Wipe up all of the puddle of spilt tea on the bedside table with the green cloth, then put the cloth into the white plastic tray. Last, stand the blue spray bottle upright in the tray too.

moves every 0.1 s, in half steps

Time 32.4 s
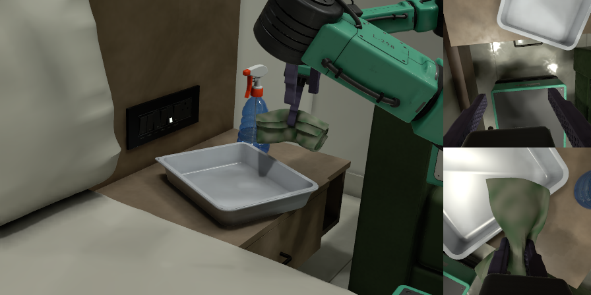C521 R546614597487599502517500598018e628544586 L540576522500600500558500582080e526529450

hold
hold
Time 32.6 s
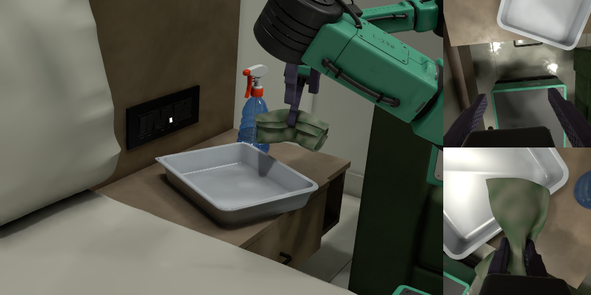C521 R546614597487599502517500598018e628544586 L540576522500600500558500582080e526529450

hold
hold
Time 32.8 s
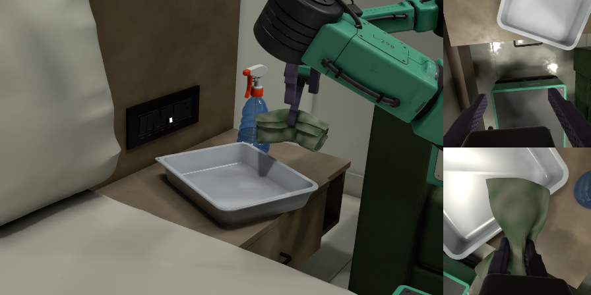C521 R546614597487599502517500598018e628544586 L540576522500600500558500582080e526529450

hold
hold
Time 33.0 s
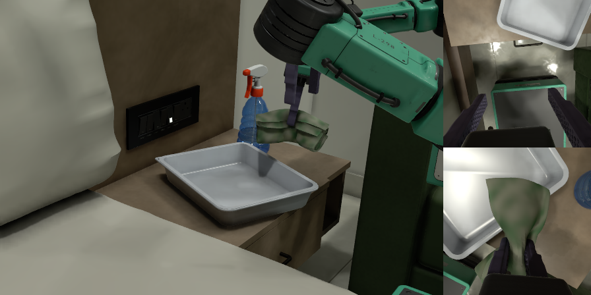C521 R546614597487599502517500598018e628544586 L540576522500600500558500582080e526529450

hold
hold
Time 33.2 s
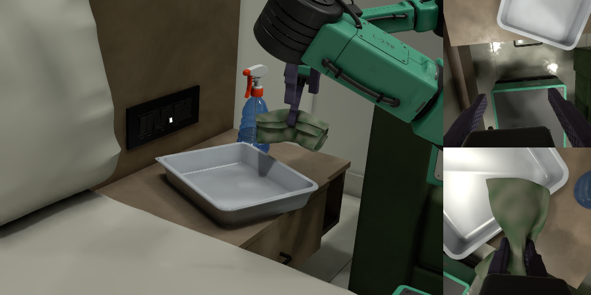C521 R546614597487599502517500598018e628544586 L540576522500600500558500582080e526529450

hold
hold
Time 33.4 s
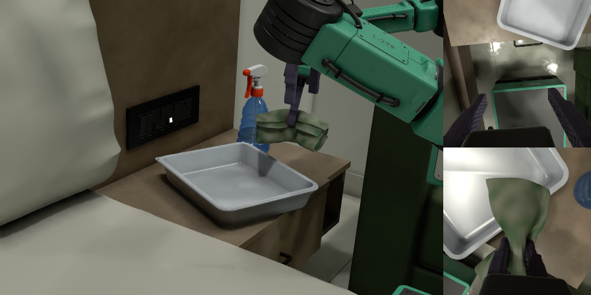C521 R546614597487599502517500598018e628544586 L540576522500600500558500582080e526529450

hold
R492500486501490502500
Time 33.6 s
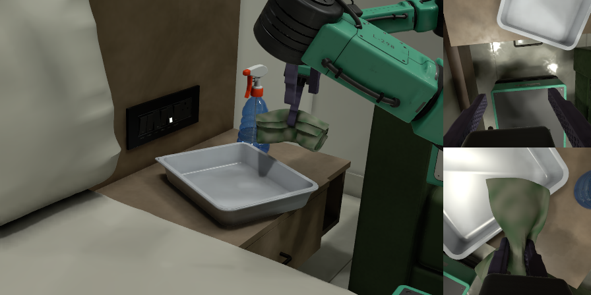C521 R546614597487599502517500599018e628544586 L540576522500600500558500582080e526529450

R481502472501480502500e479496496
R472506456500472500500e470498493
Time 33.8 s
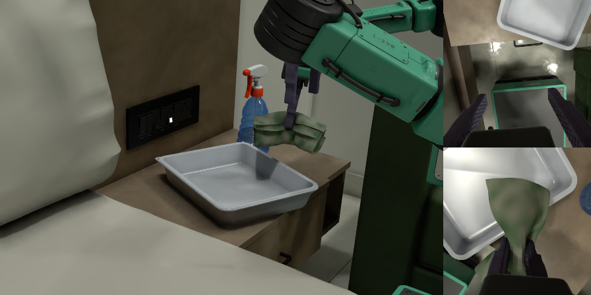C521 R544615593486599502509500600018e626544586 L540576522500600500558500582080e526528450

R466508448500466500500e463500490
R464510445498464501500e462502489
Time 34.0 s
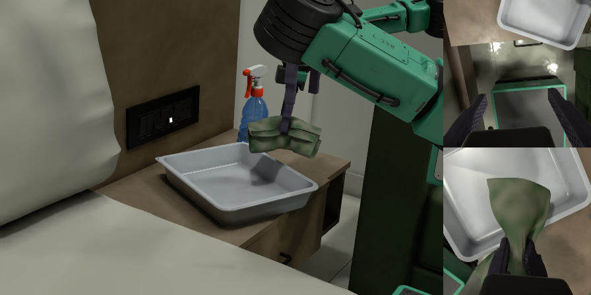C521 R540616587487599500496500600018e623544585 L540576522500600500558500582080e526528450

R464508445498462501500
R463508443501462502500
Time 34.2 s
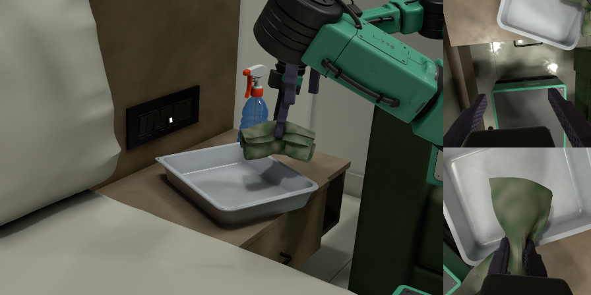C521 R536617581487599497483500599018e619544584 L540576522500600500558500582080e526529450

R463508443501464502500
R464510445500464500500
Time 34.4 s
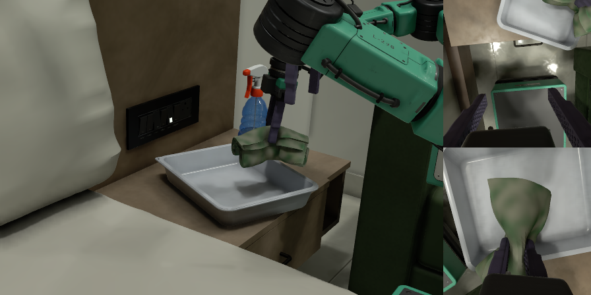C521 R532618576487599496471500596018e614545582 L540576522500600500558500582080e526529450

R465514446498464501500
R468532447500466503500
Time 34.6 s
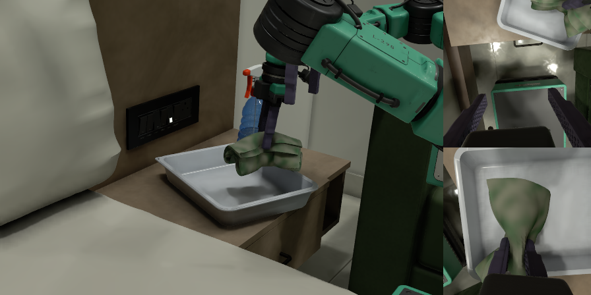C521 R528620570488599494459501591018e609547580 L540576522500600500558500582080e526529450

R470550453501468502500
R480568470501478502500e463530480
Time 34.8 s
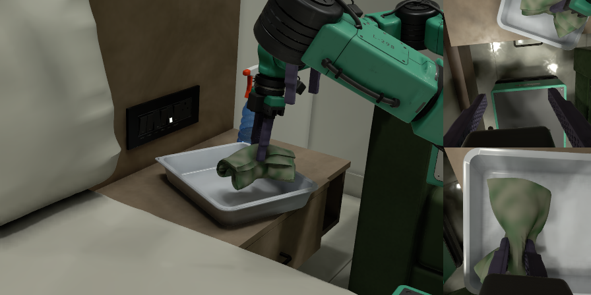C521 R525627565489599493449500586018e605550578 L540576522500600500558500582080e526529450

R492580486e479536488
R499578496e487534492
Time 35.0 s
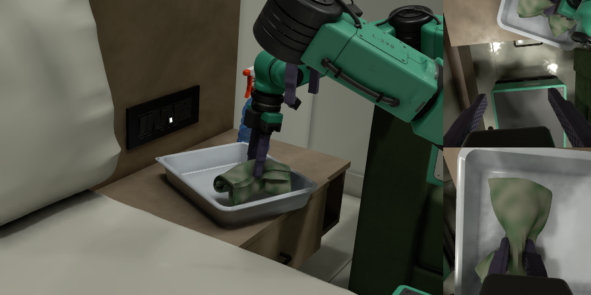C521 R524636564488599493448500585018e602553576 L540576522500600500558500582080e526528450

R502568499
R501554502500498500500
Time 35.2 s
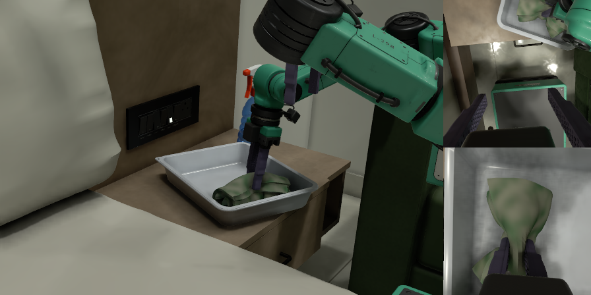C521 R524643564488599493448500585017e601556575 L540576522500600500558500582080e526528450

R503542500500500500540
R503524500501500502540
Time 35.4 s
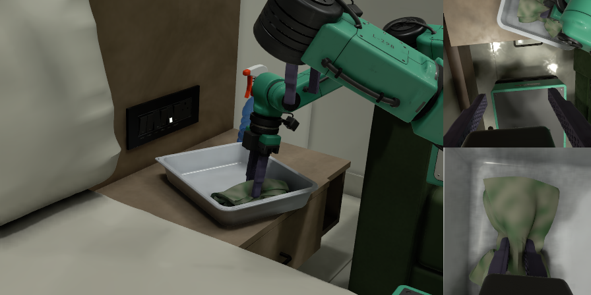C521 R524646564488599493448500586027e600559574 L540576522500600500558500582080e526528450

R503510500501500502540
R502504499500500500538
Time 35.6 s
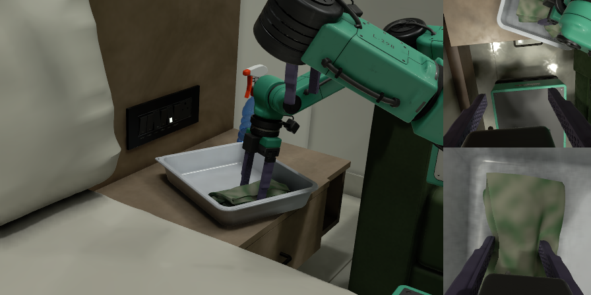C521 R524647564488599493448500586057e601560574 L540576522500600500558500582080e526528450

hold
hold
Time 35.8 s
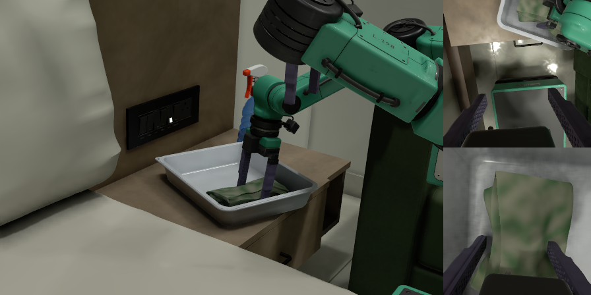C521 R524647564488599493448500586080e600560574 L540576522500600500558500582080e526528450

hold
hold
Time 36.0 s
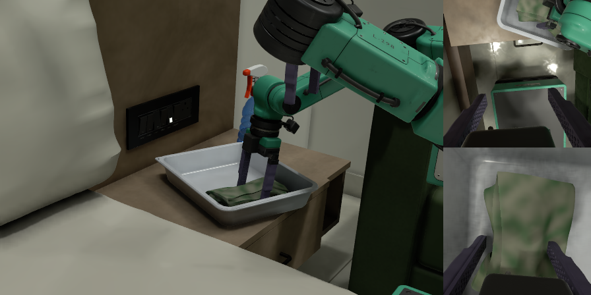C521 R524647564488599493448500585080e600560574 L540576522500600500558500582080e526528450

hold
hold
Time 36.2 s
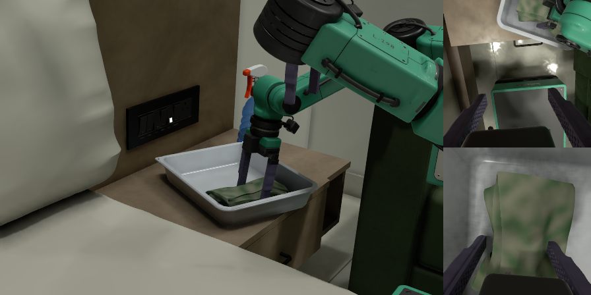C521 R524647564488599493448500585080e600560574 L540576522500600500558500582080e526528450

hold
hold
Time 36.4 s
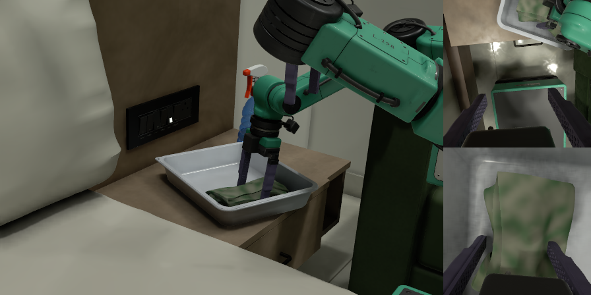C521 R524647564488599493448500585080e600560574 L540576522500600500558500582080e526528450

R503500500
hold
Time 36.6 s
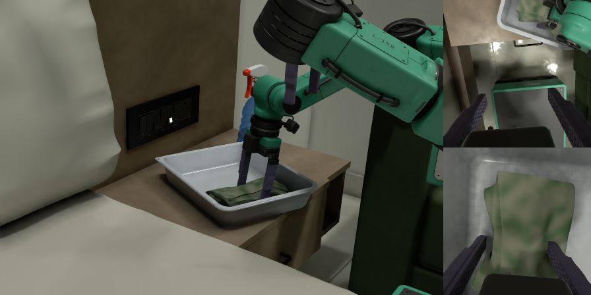C521 R524647564488599493448500585080e600560574 L540576522500600500558500582080e526528450

hold
hold
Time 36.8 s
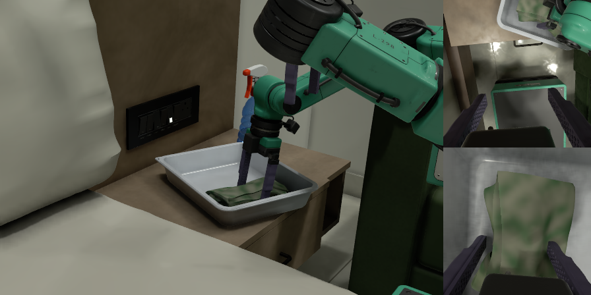C521 R524647564488599493448500585080e601560575 L540576522500600500558500582080e526528450

R503472500500504503500
R504444499499510506500
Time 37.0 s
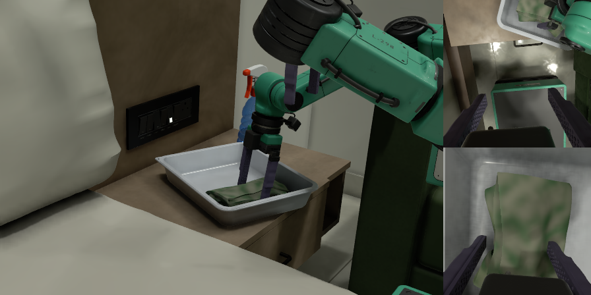C521 R524644565486599493450499587080e602559575 L540576522500600500558500582080e526528450

R505418504500516510500
R508406511501522514500e546450528
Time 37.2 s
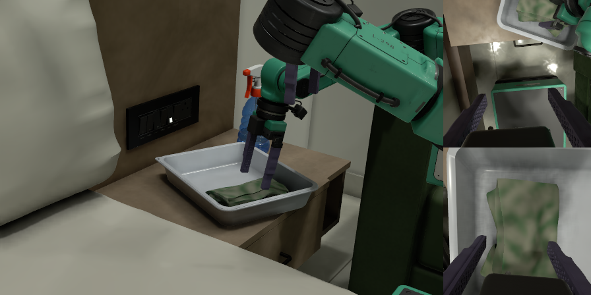C521 R525635565482598494456497590080e605555578 L540576522500600500558500582080e526528450

R513416530500526517500e553454528
R517436552500530517500e558474527
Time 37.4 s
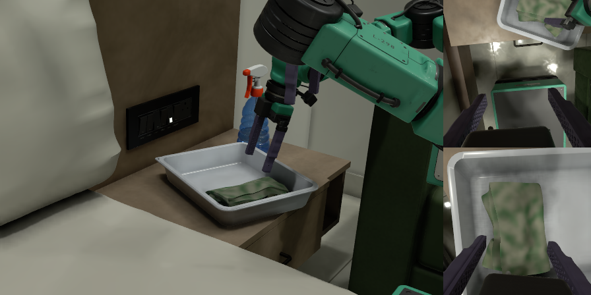C521 R527627569474597497466494594080e611549581 L540576522500600500558500582080e526529450

R518458571499532518500e562492526
R519468578500530520500e562500523
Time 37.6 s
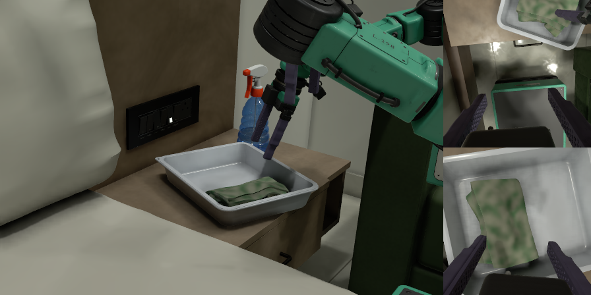C521 R528623577467595500478492597080e618548584 L540576522500600500558500582080e526528450

R520476580502530519500e559504519
R519478583502532519500e555504514
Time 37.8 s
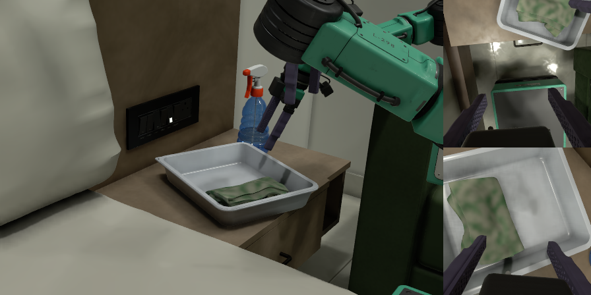C521 R531620586461592505489490599080e625548586 L540576522500600500558500582080e526528450

R519478583500532520500e553506511
R519476583500530520500e550506507
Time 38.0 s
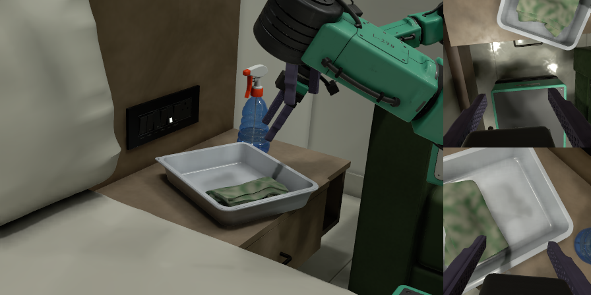C521 R533618595455589509502490600080e631549587 L540576522500600500558500582080e526528450

R522476583502530519500
R522476583502532519500
